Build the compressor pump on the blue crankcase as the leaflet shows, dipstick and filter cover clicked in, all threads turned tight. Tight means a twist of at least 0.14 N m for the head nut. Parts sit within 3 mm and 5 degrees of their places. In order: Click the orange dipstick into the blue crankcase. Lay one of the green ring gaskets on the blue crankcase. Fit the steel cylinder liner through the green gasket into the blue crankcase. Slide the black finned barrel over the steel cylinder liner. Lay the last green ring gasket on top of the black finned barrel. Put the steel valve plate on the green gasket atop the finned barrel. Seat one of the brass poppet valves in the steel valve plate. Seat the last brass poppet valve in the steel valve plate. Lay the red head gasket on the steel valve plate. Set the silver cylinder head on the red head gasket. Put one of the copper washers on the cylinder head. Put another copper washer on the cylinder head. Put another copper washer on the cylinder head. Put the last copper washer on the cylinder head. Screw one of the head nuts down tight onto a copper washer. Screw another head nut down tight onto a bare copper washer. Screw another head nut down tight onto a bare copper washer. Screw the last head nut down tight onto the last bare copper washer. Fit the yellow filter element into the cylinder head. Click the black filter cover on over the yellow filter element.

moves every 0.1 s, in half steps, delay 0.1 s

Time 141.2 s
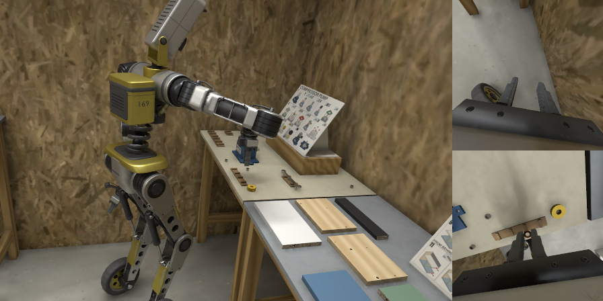C522 R540644579500600500515500401015e544578506 L373763645456589513521496598040e397642644

R511424598500526502500
R511428600500526500500
R512432601500528500500
R512432601500528500500
R512432603500528500500
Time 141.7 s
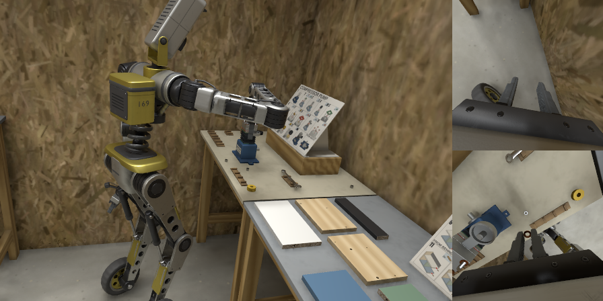C522 R544624607499600500488499401015e554578533 L373763645456589513521496598040e397642644

R513438605502528500500
R513448609502530498500e491468609
R514470613500530498500e479472609
R514496613502530498500e470486607
R511514598502528498500e467496589
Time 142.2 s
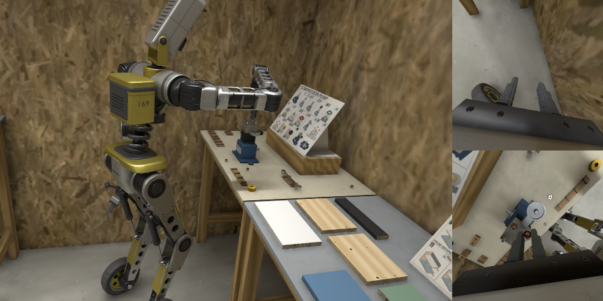C522 R547610637499600499461499408015e552570564 L373763645456589513521496598040e397642644

R511522571502520500500
R507520541502512500500
R505512515
R502504502502500498500
hold
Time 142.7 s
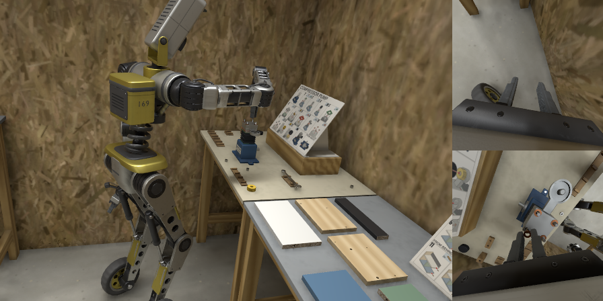C522 R549614651499600500449500414015e546570580 L373763645456589513521496598040e397642644

hold
R500508502
R500512502
R500514502
R500516500
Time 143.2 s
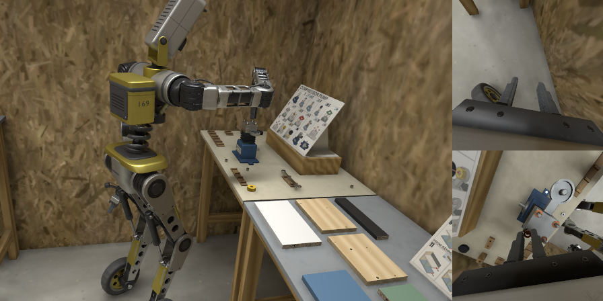C522 R549616651500600500449500414015e546571579 L373763645456589513521496598040e397642644

R500520500
R500522500
R500512500
R500504500
hold
